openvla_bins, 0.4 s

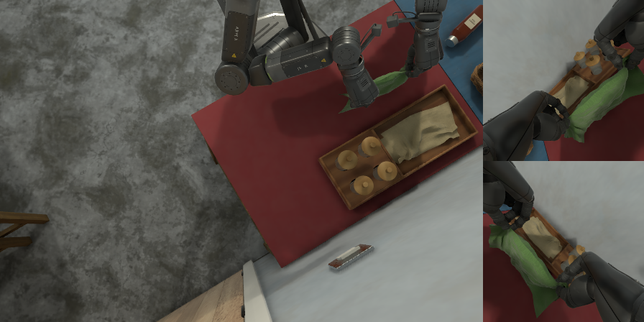R 333 -184 1171, -1 15 99, 67 73 -11, 0, tips 15 38 124, 24 48 125, 6 49 124, -10 43 56, -22 42 51. L 488 -272 1185, 0 15 99, -32 -94 14, 0, tips 19 -49 122, 23 -61 124, 5 -39 121, -10 -43 56, -22 -42 51. Base. Camera 2057, 0 -16 -99

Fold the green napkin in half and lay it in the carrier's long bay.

191 123 122 127 128 127 0 128 128 128 128 128 128 128 128 128 128 128 128 128 128 128 190 122 123 127 128 128 0 128 128 128 128 128 128 128 128 128 128 128 128 128 128 128 128 128 128
